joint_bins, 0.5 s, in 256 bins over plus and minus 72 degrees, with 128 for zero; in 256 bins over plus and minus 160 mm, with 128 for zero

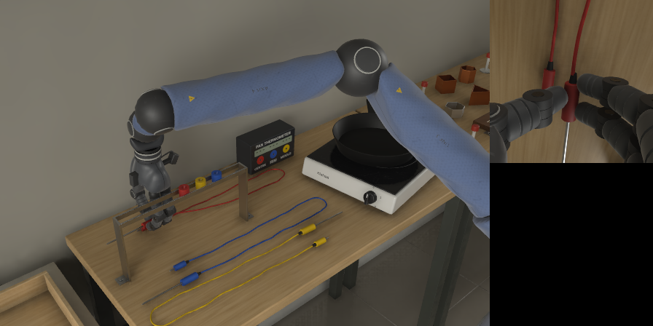R joints 130 -1 -125 67 -71 45 -14, 897 91 915, 8 0 -100, -98 19 -8, 7, tips 0 -15 175, 15 14 177, -15 14 177. Torso joints 344. Base. Camera 127 800 1727, 48 -69 -54, -83 -56 -1

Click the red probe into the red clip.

145 138 127 150 149 100 102 0 128 133 123 128 123 125 128 124 125 128 128 128 128
